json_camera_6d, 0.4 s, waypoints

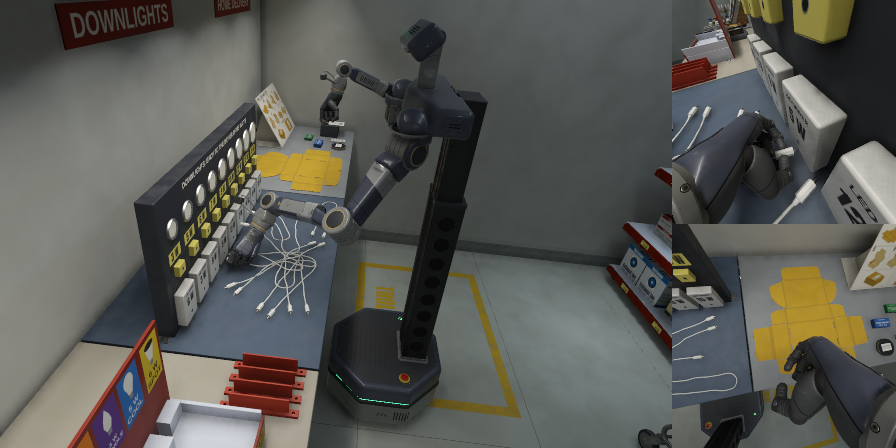R -22 -435 1822, 16 99 -3, -69 14 71, 10, tips 17 29 106, 18 65 108, 6 43 75, -10 41 66, -21 39 59. L -349 126 1388, -53 69 49, 16 -49 86, 0, tips 17 -36 106, 20 -58 108, 6 -43 69, -10 -40 61, -21 -40 56. Base. Camera 850, 8 -86 -50
{"right": {"position": [-0.022, -0.435, 1.822], "rotation": [-0.707, 0.093, -0.701, -0.688, 0.137, 0.712], "gripper": 0.010, "thumb": [0.017, 0.029, 0.106], "index": [0.018, 0.065, 0.108], "middle": [0.006, 0.043, 0.075], "ring": [-0.010, 0.041, 0.066], "little": [-0.021, 0.039, 0.059]}, "left": {"position": [-0.349, 0.126, 1.388], "rotation": [-0.834, -0.530, -0.155, 0.155, -0.494, 0.855], "gripper": 0.000, "thumb": [0.017, -0.036, 0.106], "index": [0.020, -0.058, 0.108], "middle": [0.006, -0.043, 0.069], "ring": [-0.010, -0.040, 0.061], "little": [-0.021, -0.040, 0.056]}, "base": [0.000, 0.000, 0.000]}

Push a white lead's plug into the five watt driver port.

{"right": {"position": [-0.022, -0.435, 1.822], "rotation": [-0.707, 0.093, -0.701, -0.689, 0.137, 0.712], "gripper": 0.009, "thumb": [0.018, 0.030, 0.106], "index": [0.017, 0.065, 0.108], "middle": [0.006, 0.043, 0.074], "ring": [-0.010, 0.040, 0.066], "little": [-0.021, 0.039, 0.059]}, "left": {"position": [-0.318, 0.097, 1.373], "rotation": [-0.851, -0.467, -0.240, 0.143, -0.646, 0.750], "gripper": 0.000, "thumb": [0.020, -0.049, 0.098], "index": [0.022, -0.043, 0.098], "middle": [0.006, -0.043, 0.064], "ring": [-0.010, -0.041, 0.058], "little": [-0.021, -0.041, 0.052]}, "base": [0.000, 0.000, 0.000]}
